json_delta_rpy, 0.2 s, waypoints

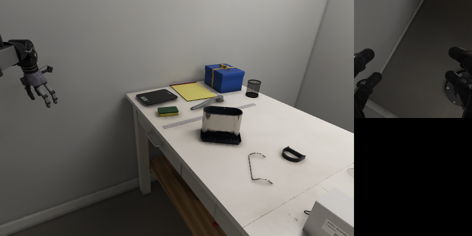R 766 -259 979, 20 -8 -98, -82 -55 -12, 95, tips 18 -57 147, 18 54 147, -18 54 147, -18 -54 147. Camera -348 -359 1394, 77 -43 -48, -48 -88 2

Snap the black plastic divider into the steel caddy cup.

{"arm": {"position": {"x": -4.4, "y": -127.1, "z": 10.2}, "rotation": {"roll": -4.6, "pitch": -7.6, "yaw": -4.0}, "grip": 0.53, "thumb": {"thumb_x": 0.0, "thumb_y": 11.8, "thumb_z": -0.1}, "index": {"index_x": 0.0, "index_y": -19.0, "index_z": -0.1}, "middle": {"middle_x": 0.0, "middle_y": -19.0, "middle_z": -0.1}, "ring": {"ring_x": 0.0, "ring_y": 19.0, "ring_z": -0.1}}}
